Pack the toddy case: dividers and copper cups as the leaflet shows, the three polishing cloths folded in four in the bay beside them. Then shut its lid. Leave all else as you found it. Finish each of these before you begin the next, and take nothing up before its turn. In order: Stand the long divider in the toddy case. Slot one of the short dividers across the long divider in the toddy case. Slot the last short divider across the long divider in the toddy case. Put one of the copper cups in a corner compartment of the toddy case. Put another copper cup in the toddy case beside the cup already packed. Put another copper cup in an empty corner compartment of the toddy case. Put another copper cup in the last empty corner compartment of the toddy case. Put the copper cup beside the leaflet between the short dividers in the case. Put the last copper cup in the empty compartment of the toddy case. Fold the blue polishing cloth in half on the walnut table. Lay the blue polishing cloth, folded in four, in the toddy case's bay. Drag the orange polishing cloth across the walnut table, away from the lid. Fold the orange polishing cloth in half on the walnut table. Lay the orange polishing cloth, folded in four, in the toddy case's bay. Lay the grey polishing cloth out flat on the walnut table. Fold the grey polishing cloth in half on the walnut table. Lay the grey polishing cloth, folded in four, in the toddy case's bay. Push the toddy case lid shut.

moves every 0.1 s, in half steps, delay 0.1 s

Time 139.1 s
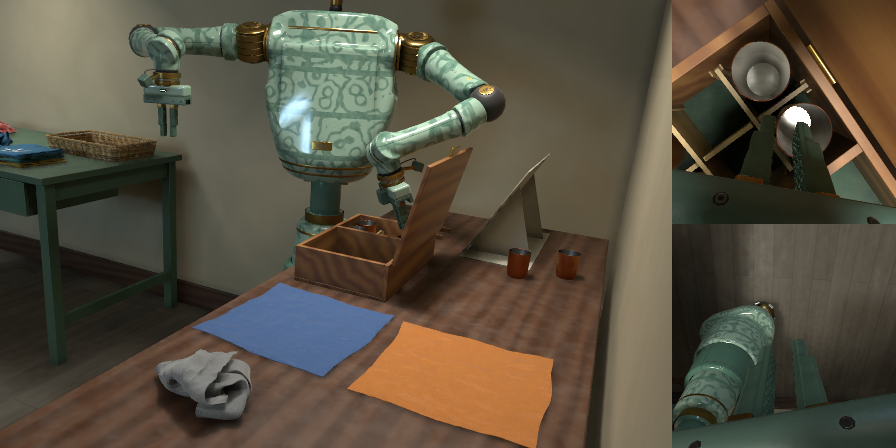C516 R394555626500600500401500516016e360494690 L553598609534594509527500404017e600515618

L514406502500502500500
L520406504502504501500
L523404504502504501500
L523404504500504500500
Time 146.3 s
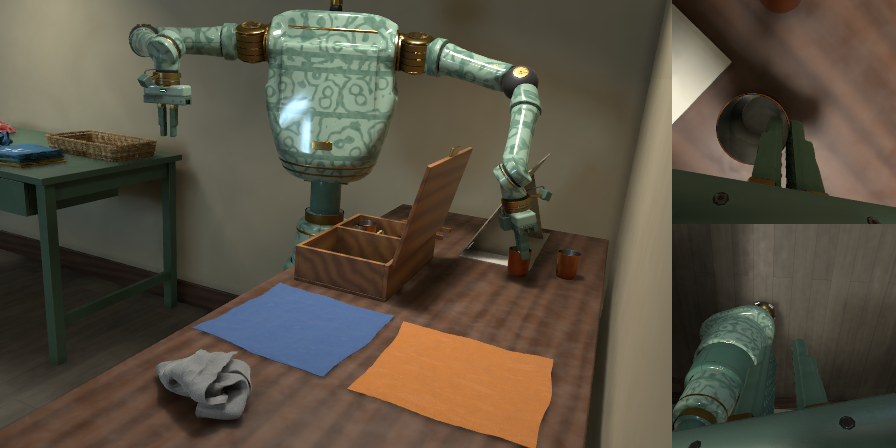C516 R394555626500600500401500516016e360494690 L628609593529596503509500400006e625503641

L493416486
L490410478
L488408477
L486408480500500500500
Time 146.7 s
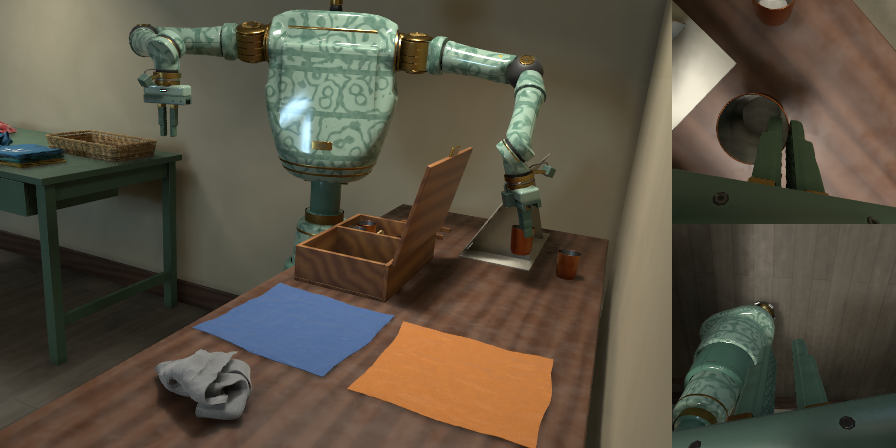C516 R394555626500600500401500516016e360494690 L627594590529596503509500400006e627498645

L485406487
L484406491
L480406496
L479406500
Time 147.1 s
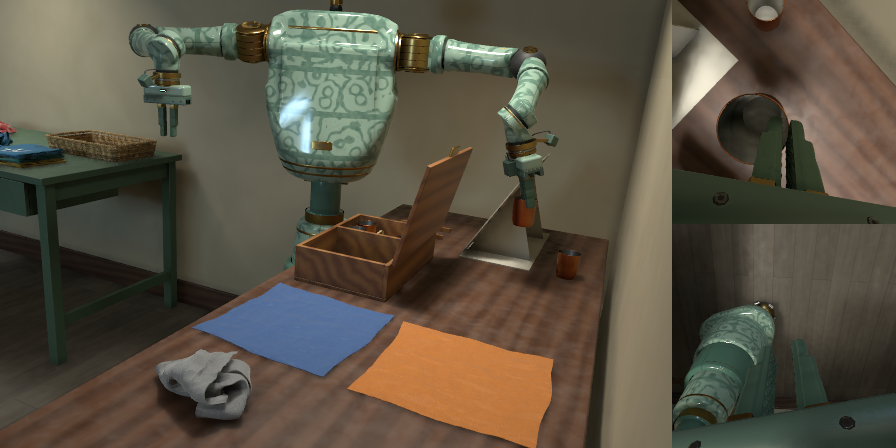C516 R394555626500600500401500516016e360494690 L623572587529596502509500400006e630492649

L477406502
L477406502
L476408503
Re498500499 L474410506e498474499
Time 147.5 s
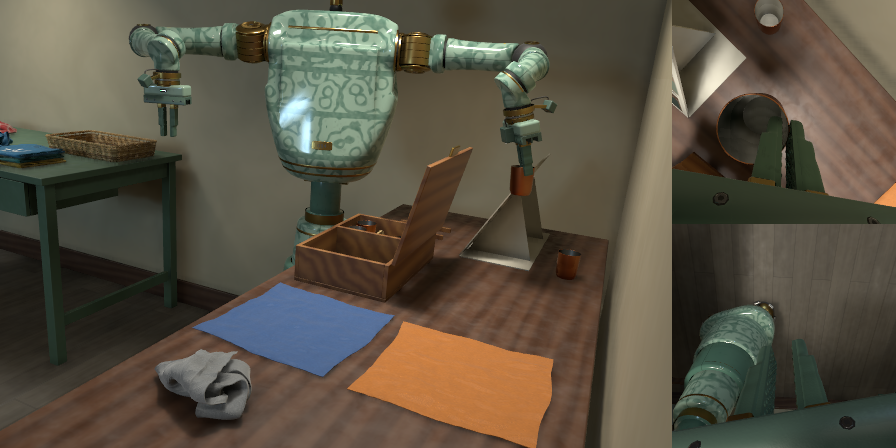C516 R394555626500600500401500516016e360494690 L618553587529596502509499400006e631489652

L465412510
L457414513500498500500
L452420519
L447424523500496500500
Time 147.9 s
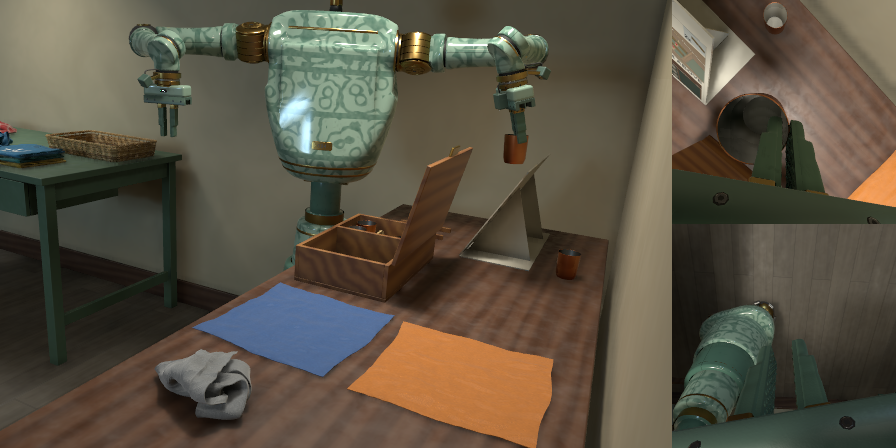C516 R394555626500600500401500516016e360494690 L611535589529596502510499400006e630484651

L442428525
L440432525
L434448528503496500500e486462480
L430466533e483464477
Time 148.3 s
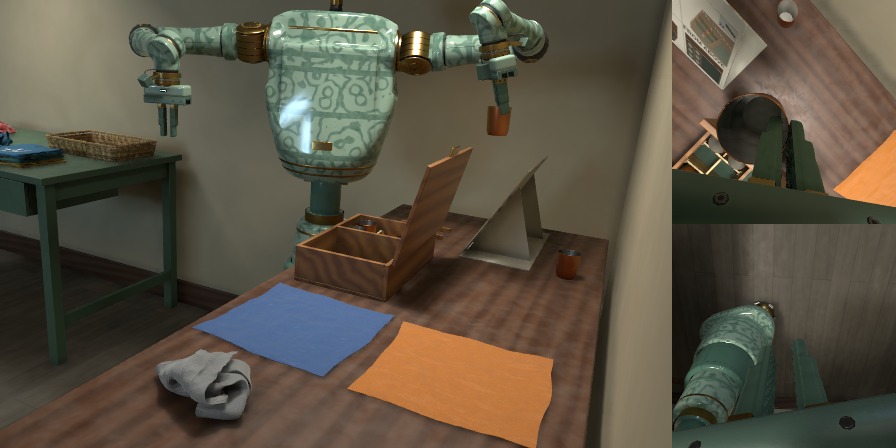C516 R394555626500600500401500516016e360494690 L599520594529596502511499401006e628478648

L424486537500496500500e482478474
L417502539e480490468
L414512542502498501500e477492462
L414516542502496501500
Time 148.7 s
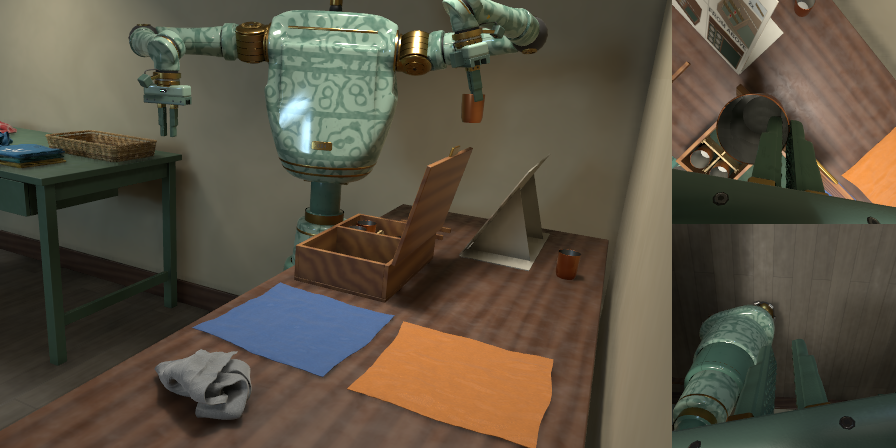C516 R394555626500600500401500516016e360494690 L583518602530595502514498401006e624474642

L419526539502496501500
L428536536
L441556529502498501500
L454572524502496501500
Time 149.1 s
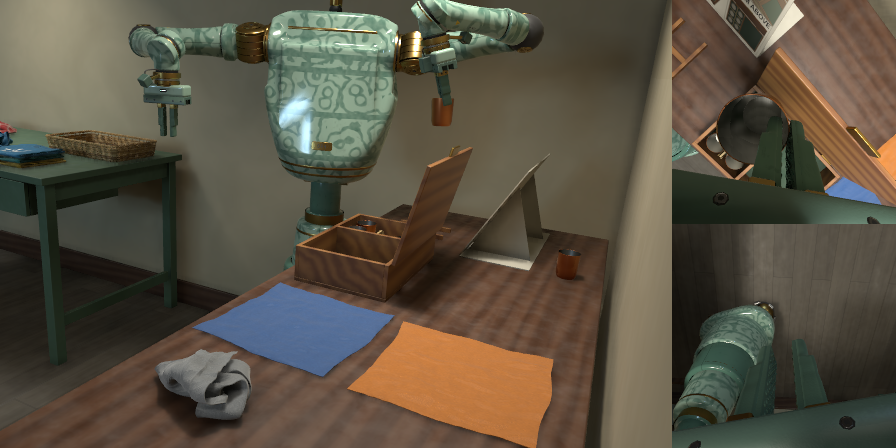C516 R394555626500600500401500516016e360494690 L568524610530595503516499401006e619476633

L462584520502496501500
L466590518502496501500
L469590518
L469590518500496500500
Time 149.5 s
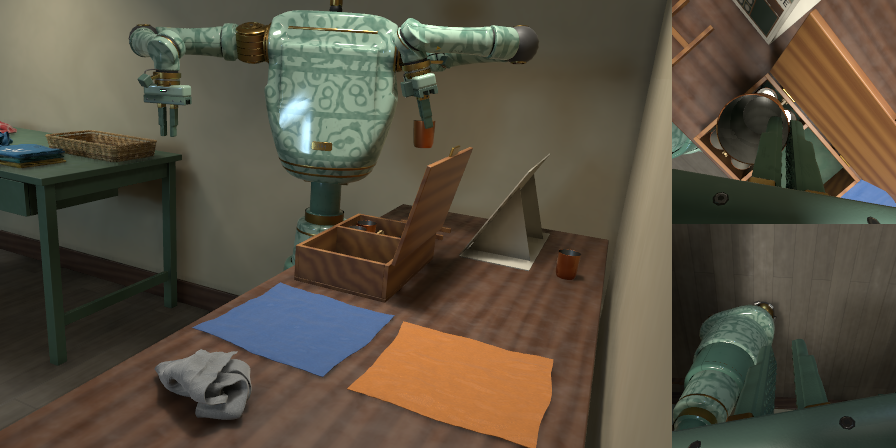C516 R394555626500600500401500516016e360494690 L560541614530595505519499402006e614486626

L469590518
L472590518499496502500
L472590518
L472590518502498501500
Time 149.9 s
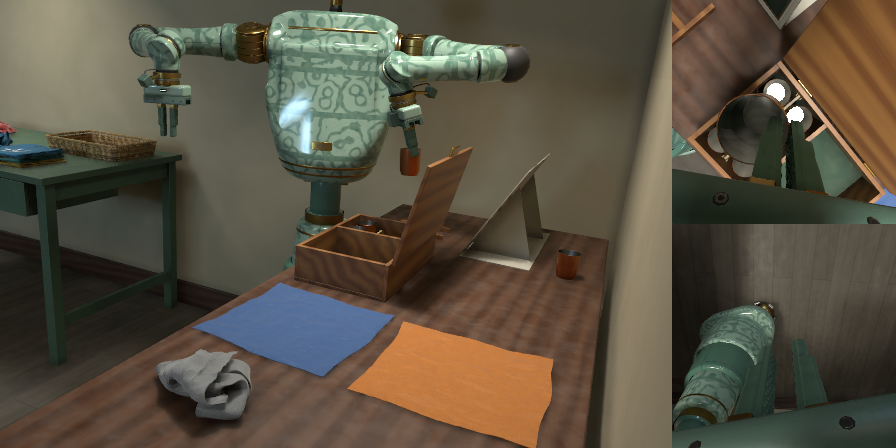C516 R394555626500600500401500516016e360494690 L554560618529595505521499402006e608498621

L470588517502498501500
L474586515500496500500
L484580510e478544495
L493568505
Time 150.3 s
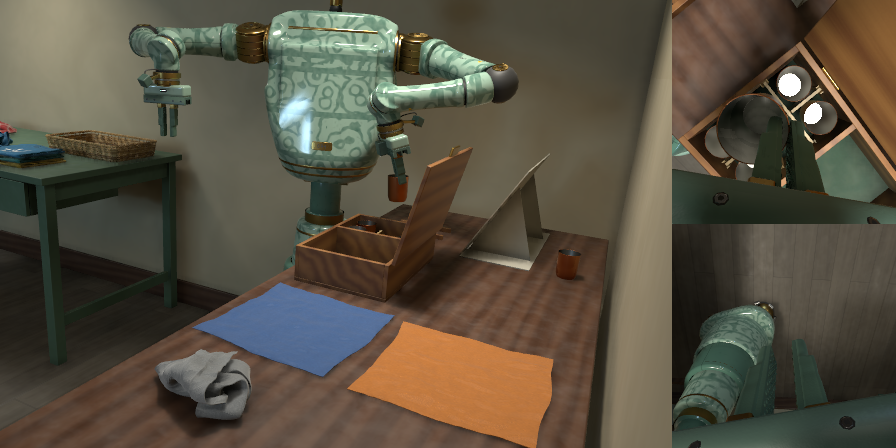C516 R394555626500600500401500516016e360494690 L548579621530595506523499403006e602510618

L499550502
L500534503
L500516500
hold
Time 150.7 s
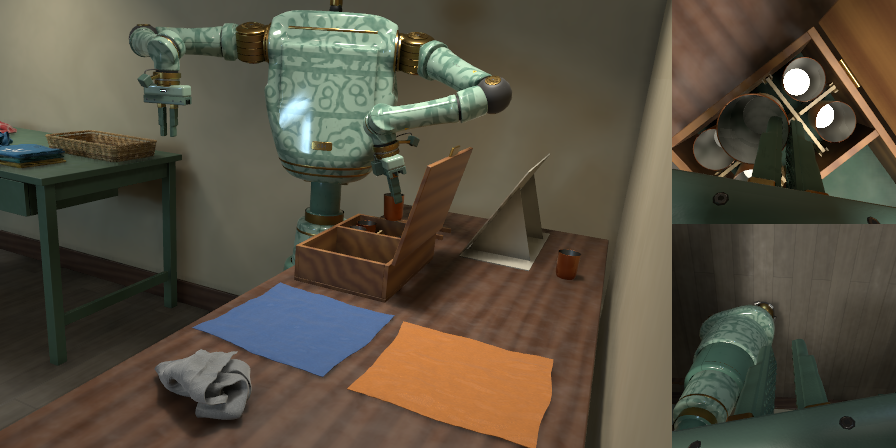C516 R394555626500600500401500516016e360494690 L548589622529595506523499403006e601514619

hold
hold
L497508503
L496520505
L497534503
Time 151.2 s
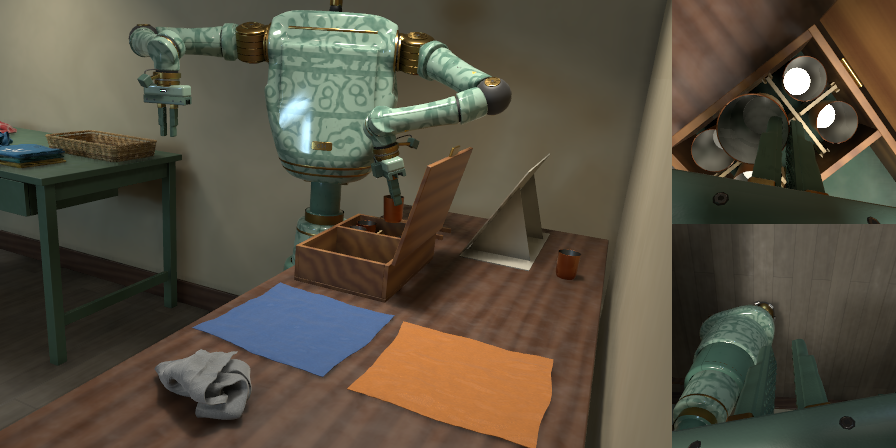C516 R394555626500600500401500516016e360494690 L548590622529595506523499403006e600515619

L499542502
L500548503
L502550501
L500550500
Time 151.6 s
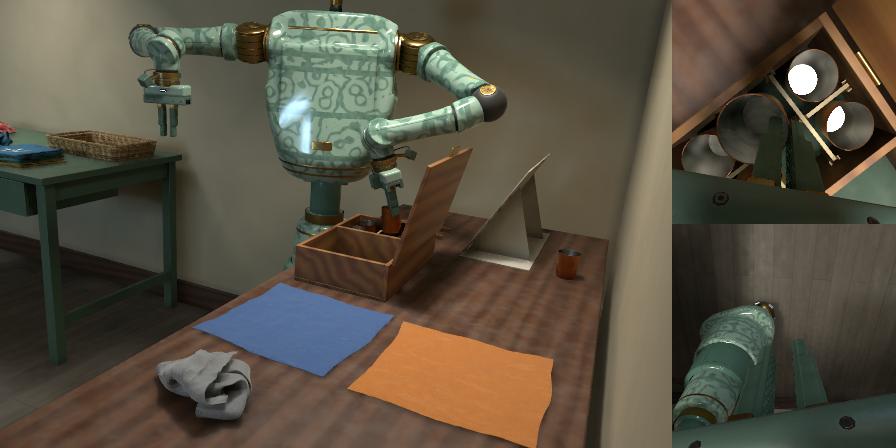C516 R394555626500600500401500516016e360494690 L547600623529595506523499403006e598521620

L500546500
L500536500
L500524500
hold
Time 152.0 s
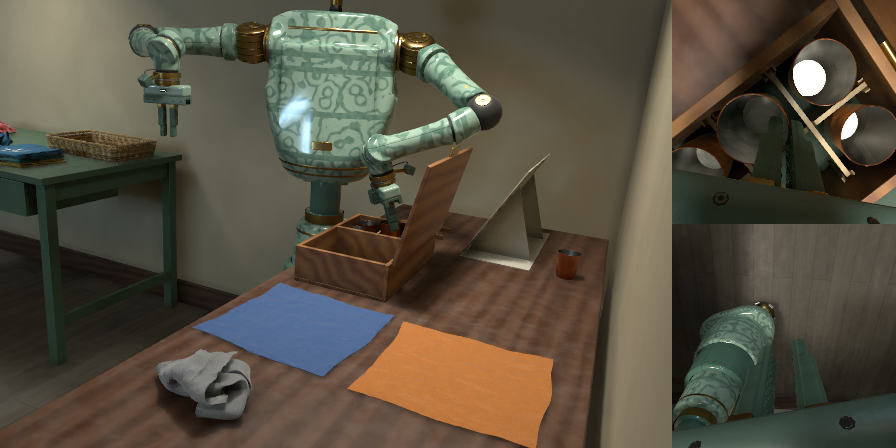C516 R394555626500600500401500516016e360494690 L547608622529595506523499403006e597526622

L500502500
hold
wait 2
L500502500
L500506500
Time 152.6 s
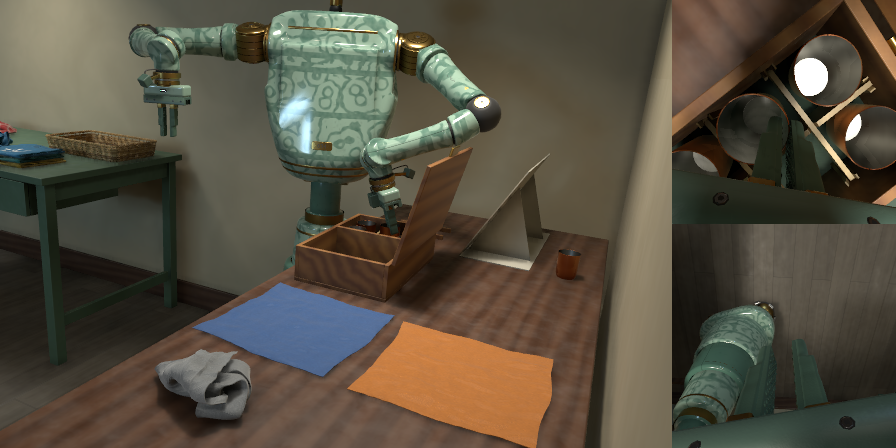C516 R394555626500600500401500516016e360494690 L547609622529595506523499403006e597526622

L499508502
L500506503
L500498500
L502498501
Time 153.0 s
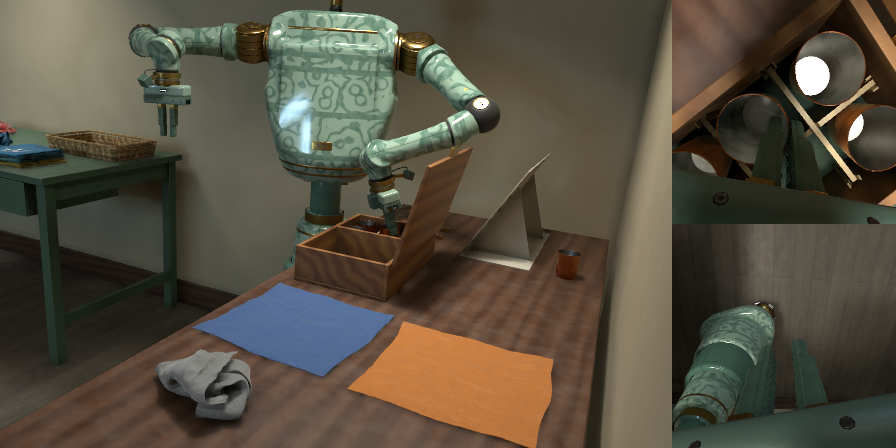C516 R394555626500600500401500516016e360494690 L547610622529595506523499403006e597526622

hold
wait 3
L500500500500500500511
hold
hold
